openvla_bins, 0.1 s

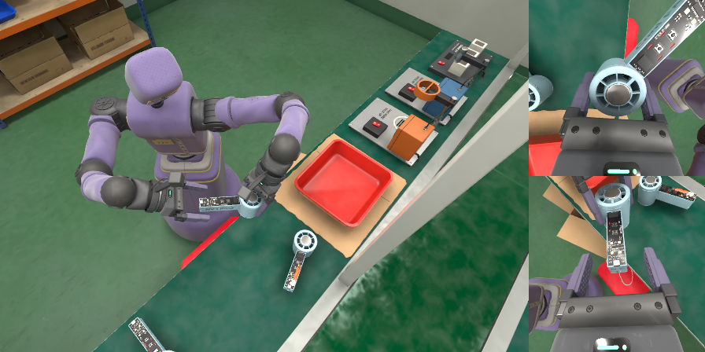R -142 62 691, 82 17 54, 17 84 -52, 68. L -33 64 735, -43 69 59, -69 -67 28, 57. Camera 778, 2 -53 -85

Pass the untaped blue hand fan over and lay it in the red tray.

128 128 128 128 128 128 254 128 128 128 128 128 128 176
